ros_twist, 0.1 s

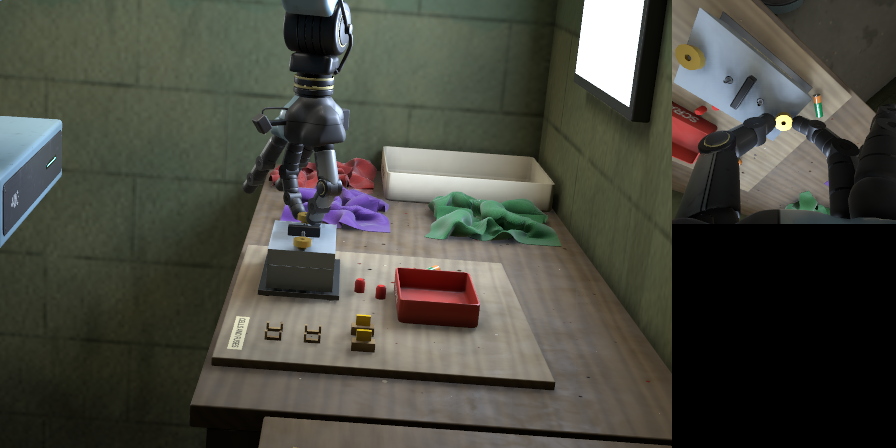R 513 405 907, 1 1 -100, -52 85 0, 20, tips 0 -23 176, 30 121 160, 0 20 177, -30 120 161. Camera 444 -1261 1326, 7 96 -26, 100 -5 7

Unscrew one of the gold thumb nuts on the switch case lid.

twist: {linear: {x: 0.003, y: 0.000, z: 0.001}, angular: {x: 0.00, y: -0.01, z: 1.80}}
gripper: {position: 0.006}
thumb: {thumb_x: 0.000, thumb_y: 0.000, thumb_z: 0.000}
index: {index_x: 0.000, index_y: 0.000, index_z: 0.000}
middle: {middle_x: 0.000, middle_y: 0.000, middle_z: 0.000}
ring: {ring_x: 0.000, ring_y: 0.000, ring_z: 0.000}
